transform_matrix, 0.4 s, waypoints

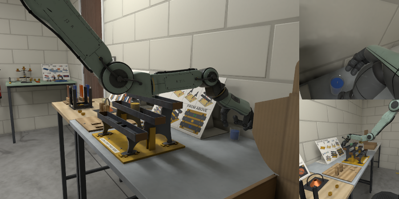R 843 -9 68, 27 31 -91, 77 -64 1, 57, tips 19 18 149, 31 94 150, 9 94 150, -13 48 79. Base. Camera 173 -689 329, 37 91 -18, 93 -38 1
matrix: 0.580 0.768 0.271 0.843 0.705 -0.640 0.305 -0.009 0.408 0.014 -0.913 0.068; gripper: 0.057; thumb: 0.019 0.018 0.149; index: 0.031 0.094 0.150; middle: 0.009 0.094 0.150; ring: -0.013 0.048 0.079
base: 0.000 0.000 0.000

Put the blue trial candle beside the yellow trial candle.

matrix: 0.583 0.762 0.281 0.860 0.701 -0.647 0.301 0.011 0.411 0.021 -0.911 0.039; middle: 0.009 0.093 0.150; ring: -0.013 0.049 0.079
